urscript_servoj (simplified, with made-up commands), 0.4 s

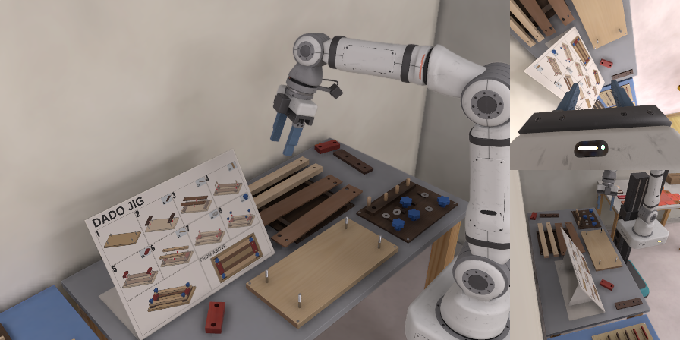R joints 78 3 90 17 76 -57, 215 -452 1269, 31 -14 -94, 40 92 0, 60. Torso joints 492. Base. Camera 1036 290 1922, -59 -60 -55, -70 72 -4
servoj([1.3693, 0.0505, 1.5695, 0.2882, 1.3236, -0.9994])
rq_move(116)
set_torso([0.492])
set_base([0.000, 0.000, 0.0000])

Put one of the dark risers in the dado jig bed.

servoj([1.3699, 0.0496, 1.5700, 0.2861, 1.3211, -0.9916])
set_base([-0.001, -0.002, -0.1934])
